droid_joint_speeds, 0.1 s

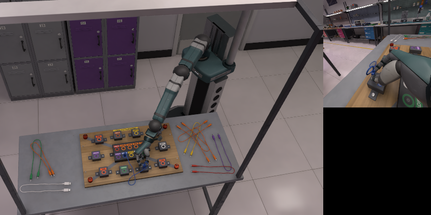R joints -30 83 42 -1 61, 777 451 67, 18 71 -69, 97 -25 -1, 4, tips 13 34 124, 17 60 125, 7 45 63. Torso joints 744. Base. Camera 1409 1263 1846, -42 -48 -77, -83 55 10

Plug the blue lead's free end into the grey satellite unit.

[0.02, -0.06, 0.24, -0.33, 0.02, 1.00, 0.003, -0.030, 0.020, -0.010, 0.025, 0.011, 0.000, 0.000, 0.000, 0.000, 0.000, 0.000, 0.00]
